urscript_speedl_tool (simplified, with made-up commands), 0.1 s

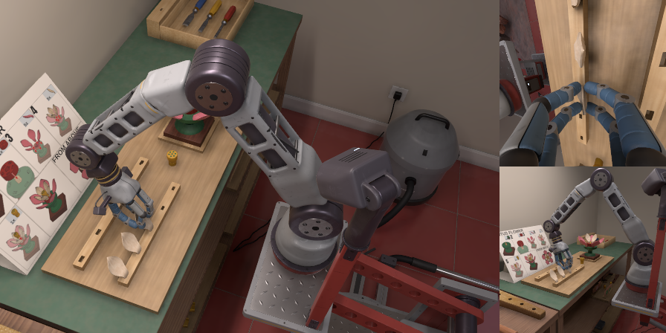R -178 1069 670, 41 90 -14, -85 43 29, 3, tips 18 -9 147, 18 10 146, -18 9 147, -18 -9 148. Base. Camera 1147, 7 78 62, 100 -9 0

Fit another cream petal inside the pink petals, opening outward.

speedl(in_tool([0.000, 0.000, 0.000, 0.00, 0.00, 0.00]), a=5)
rq_move(255)
set_thumb([0.000, -0.009, -0.005])
set_index([0.000, -0.027, -0.002])
set_middle([0.000, 0.022, -0.008])
set_ring([0.000, 0.000, 0.000])
set_base([0.000, 0.000, 0.00])
